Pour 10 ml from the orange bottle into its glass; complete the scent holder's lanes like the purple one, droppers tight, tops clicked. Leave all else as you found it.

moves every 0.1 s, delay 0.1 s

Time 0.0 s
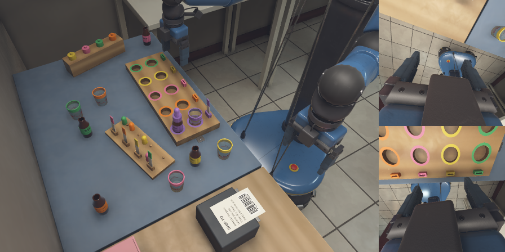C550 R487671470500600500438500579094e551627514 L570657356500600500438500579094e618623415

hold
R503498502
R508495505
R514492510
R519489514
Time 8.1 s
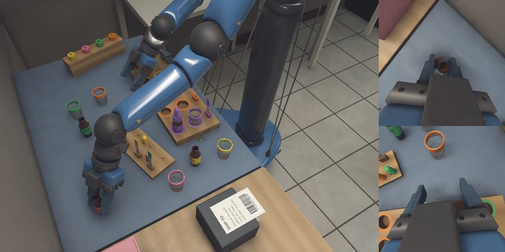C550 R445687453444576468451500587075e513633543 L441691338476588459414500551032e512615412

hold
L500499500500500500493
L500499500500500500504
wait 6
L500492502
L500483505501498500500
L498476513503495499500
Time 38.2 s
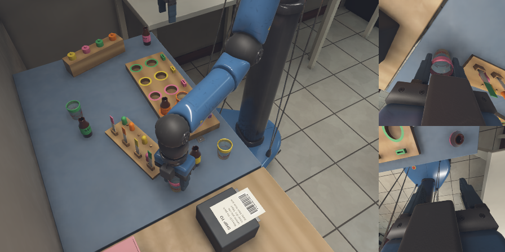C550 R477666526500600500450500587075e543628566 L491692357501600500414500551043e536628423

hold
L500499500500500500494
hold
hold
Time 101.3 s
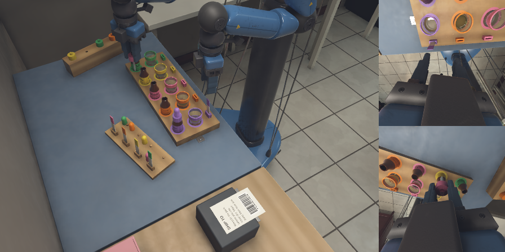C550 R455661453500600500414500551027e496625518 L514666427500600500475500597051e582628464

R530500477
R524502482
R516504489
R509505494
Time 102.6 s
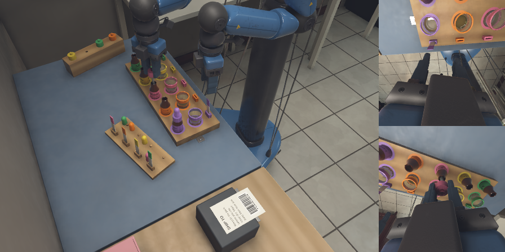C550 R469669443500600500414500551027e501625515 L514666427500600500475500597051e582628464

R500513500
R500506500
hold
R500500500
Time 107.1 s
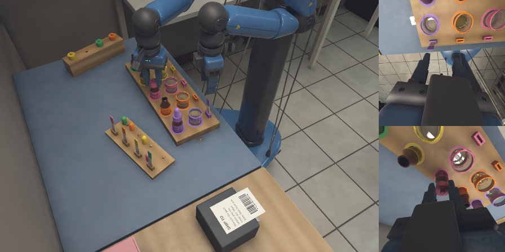C550 R469679443500600499599500484036e502626516 L514666427500600500475500597051e582628464

hold
R500500500500498500500
R500500500500486500500
R500500500501471500500
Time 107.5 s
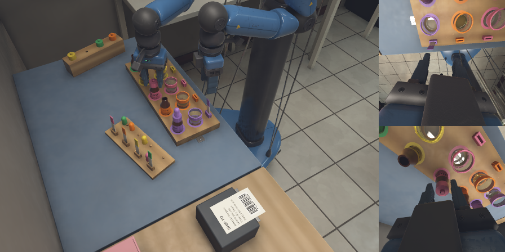C550 R469679443500600499599500488039e502626516 L514666427500600500475500597051e582628464

R500500500501459500500
R500499500500451500500
R500499500500448500500
R500500500500447500500
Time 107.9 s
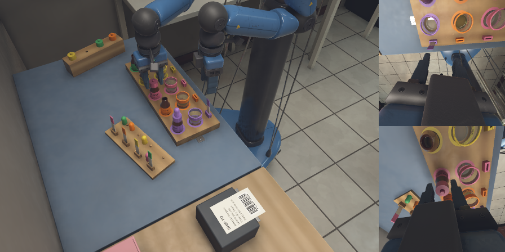C550 R469679443500600500586500551039e502626516 L514666427500600500475500597051e582628464

R500500500500447500500
R500500500500447500500
R500500500500447500500
R500500500500447500500
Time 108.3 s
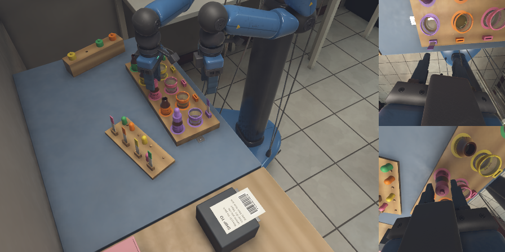C550 R469679443500600500522500597039e502626516 L514666427500600500475500597051e582628464

R500500501500448500500
R500500501500448500500
R500500500500447500500
R500500500500447500500
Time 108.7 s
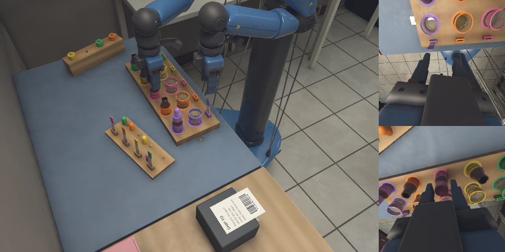C550 R469679443500600500446500584039e502626516 L514666427500600500475500597051e582628464

R500500500501447500500
R500500500501447500500
R500499500500447500500
R500499500500448500500
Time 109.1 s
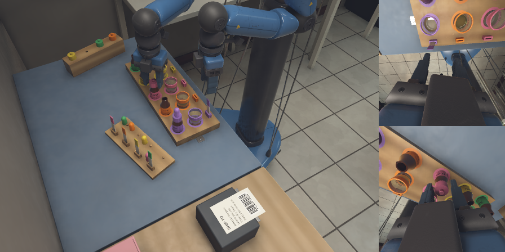C550 R469679443500600501402500518039e502626516 L514666427500600500475500597051e582628464

R500500500500448500500
R500500500500447500500
R500500500500447500500
R500500500500447500500
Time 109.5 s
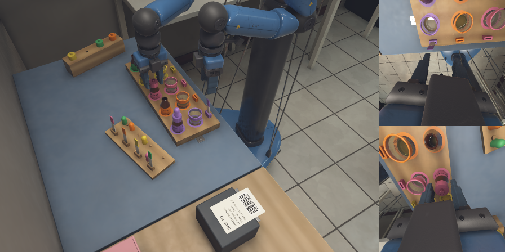C550 R469679443500600500418500442039e502626516 L514666427500600500475500597051e582628464

R500500500500447500500
R500500500500447500500
R500500500500448500500
R500499500500448500500
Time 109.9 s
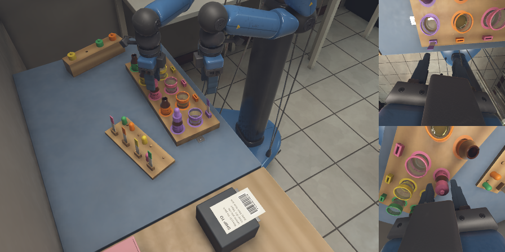C550 R469679443500600500485500401039e502626516 L514666427500600500475500597051e582628464

R500499500500447500500
R500500500500448500500
R500500500500455500500
R500500500500465500500
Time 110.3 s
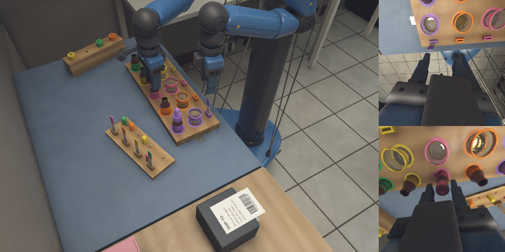C550 R469679443500600500559500419039e502626516 L514666427500600500475500597051e582628464

R501500500500480500500
R501500500500493500500
hold
R500499501500500500475
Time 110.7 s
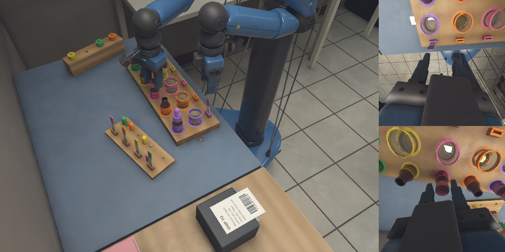C550 R469679443500600500578500437039e502626516 L514666427500600500475500597051e582628464

hold
R500500500
hold
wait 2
R500500500
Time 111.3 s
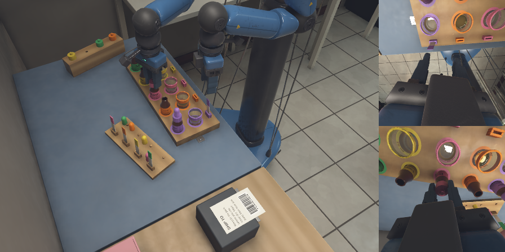C550 R469679443500600500578500437027e502626516 L514666427500600500475500597051e582628464

R500503500
R500505500499503500500
R500506500499515500500
R500506500500528500500
R499506500500541499500
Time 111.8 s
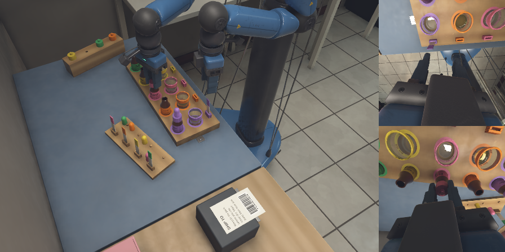C550 R469679443499600500571500430027e502626516 L515666428500600500475500597051e582628464

R499506501499550499500
R500506501499553500500
R500506501500553500500
R500506501500553500500
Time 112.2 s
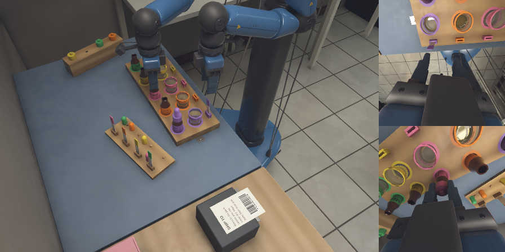C550 R469679443500600500510500400027e502626516 L515666428500600500475500597051e582628464

R500506501500554500500
R500506501500554500500
R500506501500553500500
R500506501500554500500
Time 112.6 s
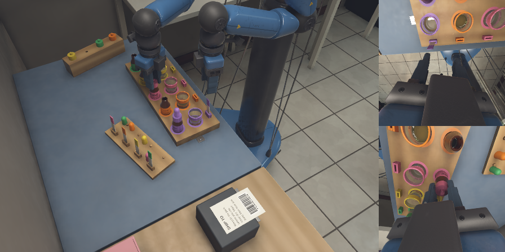C550 R469679443500600500435500424027e502625515 L515666428500600500475500597051e582628464

R500506501500554500500
R500506501500553500500
R500506501500553500500
R500506501500554500500
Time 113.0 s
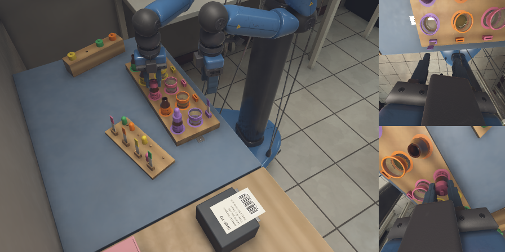C550 R469679443500600500400500494027e502625515 L515666428500600500475500597051e582628464

R500506501500554500500
R500506502500553500500
R500506502501554500500
R500506501501554500500
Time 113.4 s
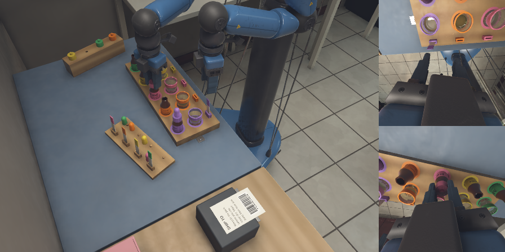C550 R469679443500600500426500568027e502626516 L515666428500600500475500597051e582628464

R500506501501553500500
R501506501500553500500
R501506501500554500500
R501506501501554500500
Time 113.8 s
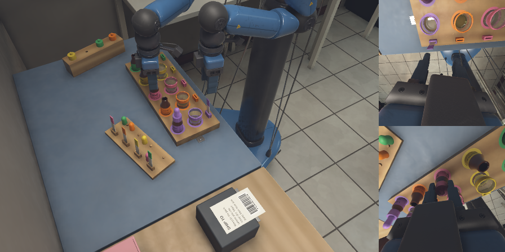C550 R469679443500600500498500600027e502626516 L515666428500600500475500597051e582628464

R501506501501553499500
R501506501500553499500
R501506501500554500500
R500506501501554499500
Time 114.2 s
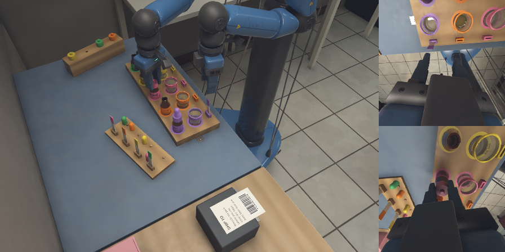C550 R469679443500600499571500571027e502626516 L515666428500600500475500597051e582628464

R500506501500552499500
R501506501500545500500
R501506501500536500500
R500506501500521499500
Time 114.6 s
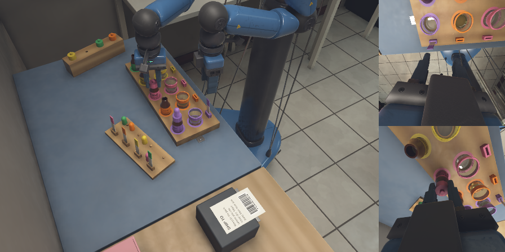C550 R469679443499600500600501503027e502626516 L515666428500600500475500597051e582628464

R500506501500508499500
hold
hold
R500503501
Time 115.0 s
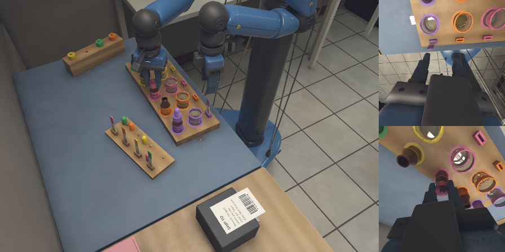C550 R469679443500600499599500484027e502626516 L515666428500600500475500597051e582628464

R500500501500500499512
hold
hold
hold
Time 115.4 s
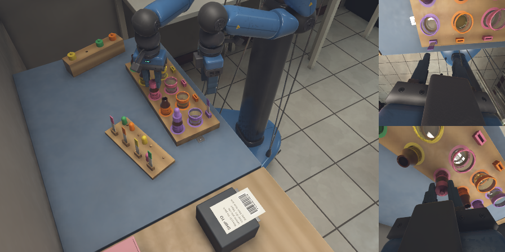C550 R469679443500600499599499484027e502626516 L514666427500600500475500597051e582628464

hold
hold
hold
hold
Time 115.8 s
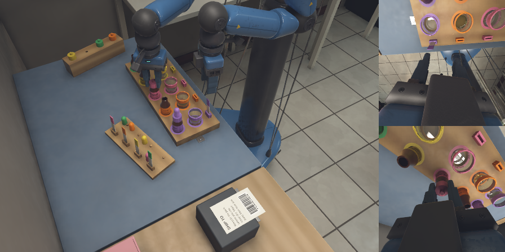C550 R469679443500600499599499484030e502626516 L514666427500600500475500597051e582628464

hold
hold
R501499500500498500500
R500499500500486500500
R500500500500471500500
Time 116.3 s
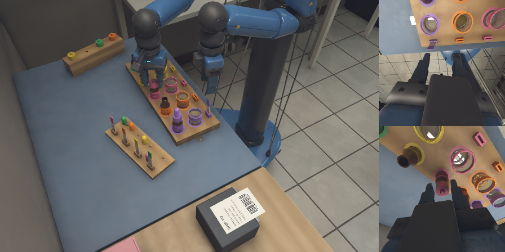C550 R469679443501600500599499488039e502626516 L514666427500600500475500597051e582628464

R500500500500459500500
R500500500500451500500
R500500500500448500500
R500500500500447500500
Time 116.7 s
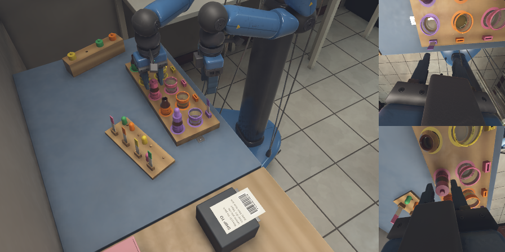C550 R469679443501600500586499551039e502626516 L514666427500600500475500597051e582628464

R500500500500447500500
R500500500500447500500
R500499500500447500500
R500499500500447500500
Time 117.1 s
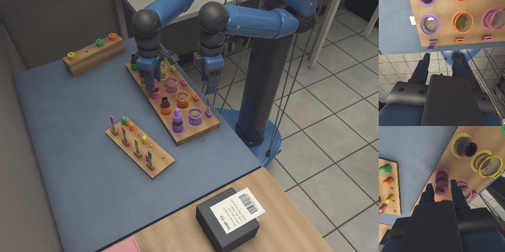C550 R469679443501600501523499597039e502626516 L514666427500600500475500597051e582628464

R500500500500447500500
R500500500500448500500
R500500500500447500500
R500500500500447500500
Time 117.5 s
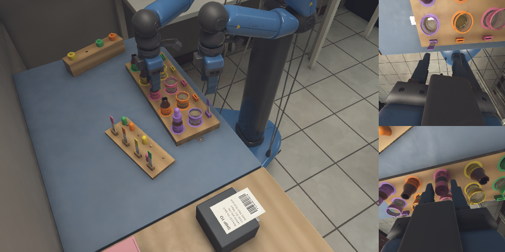C550 R469679443500600501446500584039e502626515 L514666427500600500475500597051e582628464

R500500500500448500500
R500500500500448500500
R500500500500447500500
R500500501500447500500
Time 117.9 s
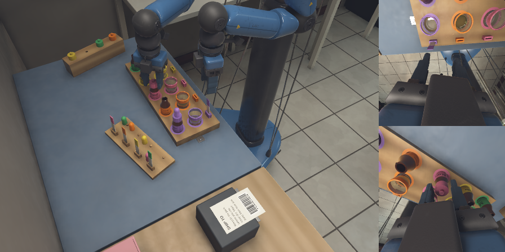C550 R469679443500600500402500519039e502626516 L514666427500600500475500597051e582628464

R500499501500447500500
R500499500500447500500
R500500500500447500500
R500500500500447500500
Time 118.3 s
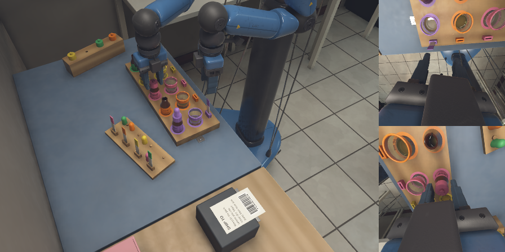C550 R469679443500600500419500442039e502626516 L514666427500600500475500597051e582628464

R501500500500448500500
R501500500500448500500
R500500500500447500500
R500500500500447500500
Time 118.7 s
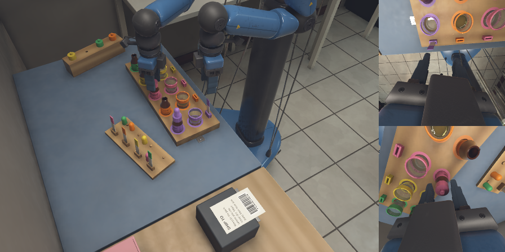C550 R469679443500600500485500401039e502626516 L514666427500600500475500597051e582628464

R500500500500447500500
R500500500500449500500
R500499500500455500500
R500499500500464500500
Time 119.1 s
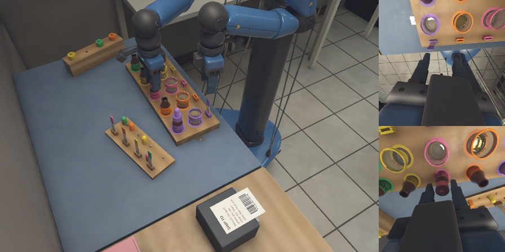C550 R469679443500600500559500419039e502626516 L514666427500600500475500597051e582628464

R500500500500480500500
hold
R500500500499499500500
R500500500499500500475
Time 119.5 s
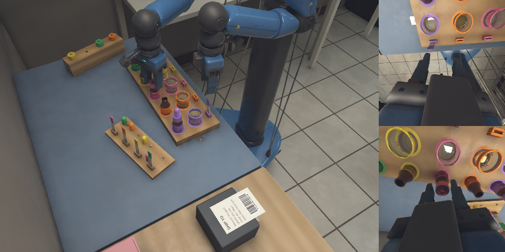C550 R469679443500600500578500437039e502626516 L514666427500600500475500597051e582628464

hold
hold
hold
hold
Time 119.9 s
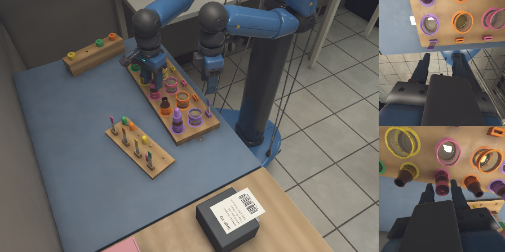C550 R469679443500600499578499437036e502626516 L514666427500600500475500597051e582628464

hold
hold
R500503500
R500506500500502500500
R500507501500514500500
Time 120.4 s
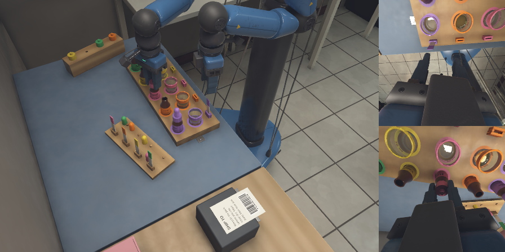C550 R469680443500600499577500437027e502626516 L515666428500600500475500597051e582628464

R500508501500529500500
R500508501500541500500
R500509501500549500500
R500510501500553500500
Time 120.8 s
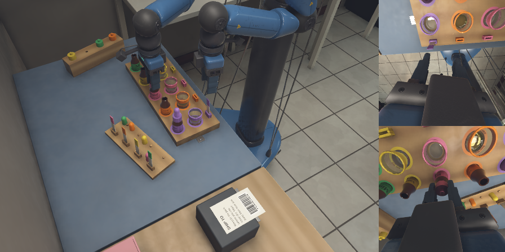C550 R469680443500600500539500408027e502626516 L515666428500600500475500597051e582628464

R500510501500553500500
R500511501500553500500
R500512501500554500500
R500512500500554500500
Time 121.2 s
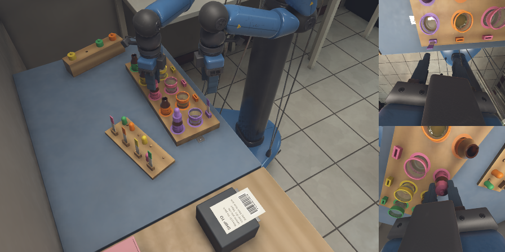C550 R469680443499600500461500408027e502625516 L515666428500600500475500597051e582628464

R500513500500553500500
R500513500500553500500
R500513500500553500500
R500513500500553500500
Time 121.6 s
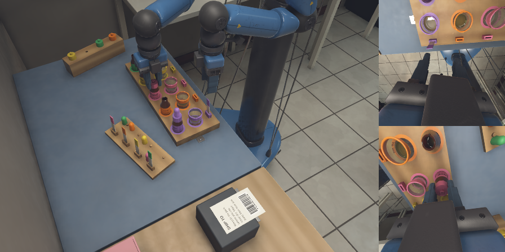C550 R469680443500600500407500464027e501625515 L515665428500600500475500597051e582628464

R500513500500553500500
R500513500500553500500
R500513500500554500500
R500513500500554500500
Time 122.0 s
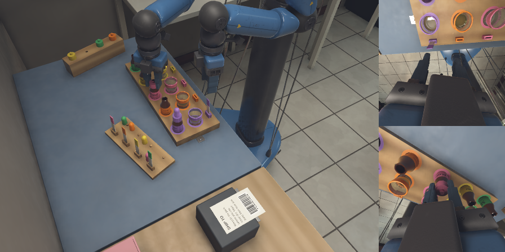C550 R469680443500600501409500541027e501625515 L515665428500600500475500597051e582628464

R500513500500553500500
R500513500500553500500
R500513500500553500500
R500513501500553500500
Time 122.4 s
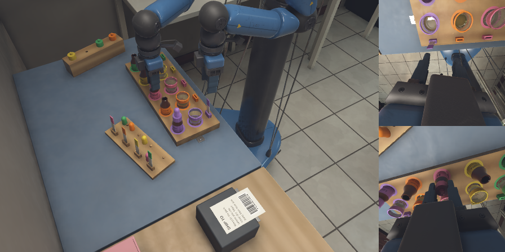C550 R470680443500600500467500594027e501625515 L515665428500600500475500597051e582628464

R499513501500554500500
R500513501500554500500
R500513501500554500500
R500514501500554500500
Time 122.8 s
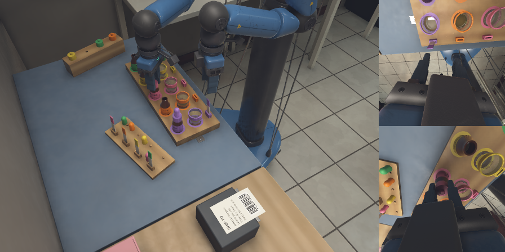C550 R470680443500600500544500590027e501625515 L515665428500600500475500597051e582628464

R499514501500552500500
R499515501500546500500
R500515501500537500500
R500515501501521500500
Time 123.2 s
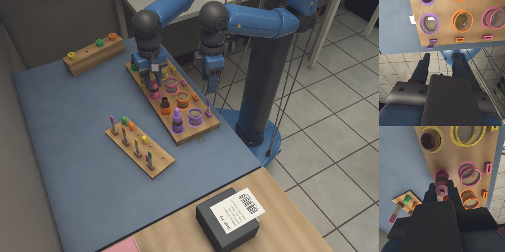C550 R469680443500600499592500538027e501625515 L515665428500600500475500597051e582628464

R500515501501508500500
hold
hold
R500511502
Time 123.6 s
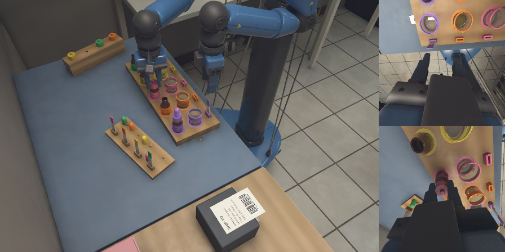C550 R469680443500600499596500527027e501625515 L515665428500600500475500597051e582628464

R500507502
R500504501
R500501501
R500500501500500500500
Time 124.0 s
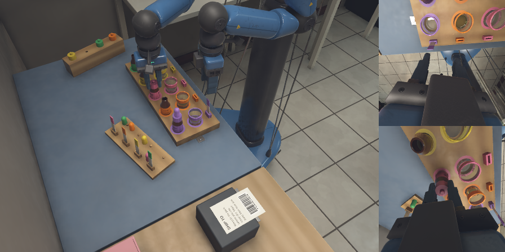C550 R469680443500600500596500527027e502626516 L514666427500600500475500597051e582628464

hold
R500500501
hold
hold
R500500500500500500519
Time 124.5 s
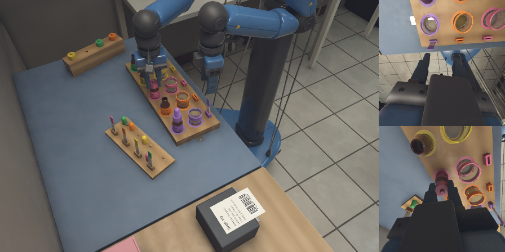C550 R469680443500600500596500527027e502626516 L514666427500600500475500597051e582628464

hold
hold
hold
hold
hold
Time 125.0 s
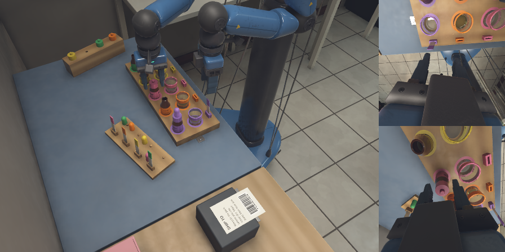C550 R469680443500600500596500527046e502626516 L514666427500600500475500597051e582628464

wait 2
R500492500
R500483501 L499500500500500500477
R500474505500499500500 L492500500500502500500
R501470512500497500500 L483501499500506500500
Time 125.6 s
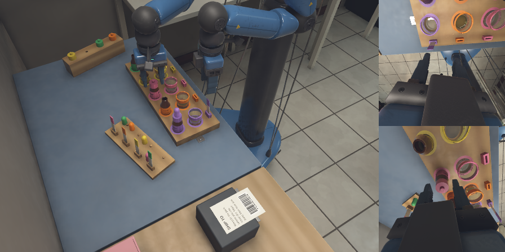C550 R469676443500600500596500527046e502626516 L514666427500600500475500597051e582628464

R503477524500495500500 L471502498500511500500
R504487537501492500500 L461503497500515500500
R504496546501489500500 L456504494500517500500
R505501551500488500500 L456504491500518500500
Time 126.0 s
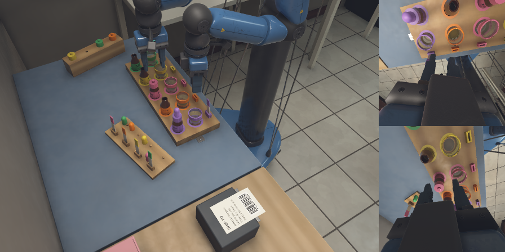C550 R471666453500600500594500534046e504629523 L502667426500600500490500600028e572632456

R506504553500488499500 L457503489500518500500
R506505553501488500500 L459502486500518500500
R506504552501488500500 L460502482500518501500
R506503552501488500500 L462502479500517501500
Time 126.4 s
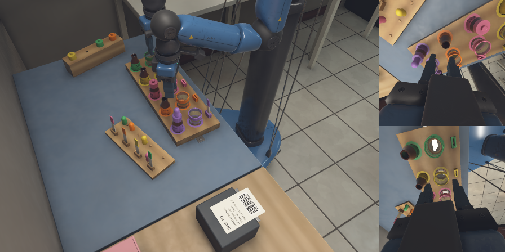C550 R473667476500600499586500551046e512633541 L483668421501600500518500598028e554634449

R506501552501488500500 L464502477500517500500
R505498552501489500500 L465503475500518500500
R505496551500489500500 L466503472500518501500
R505495551500488500500 L468502469499518501500
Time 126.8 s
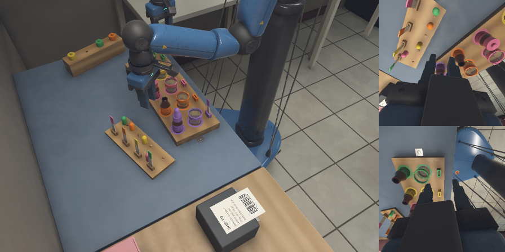C550 R475667499500600500576500565046e523633558 L467670411501600500544499590028e537632441

R505496549501489500500 L471502467499517501500
R505498544501490500500 L474503468500515501500
R504500532501492500500 L481502475500511500500
R502500520501495501500 L489501484499508500500
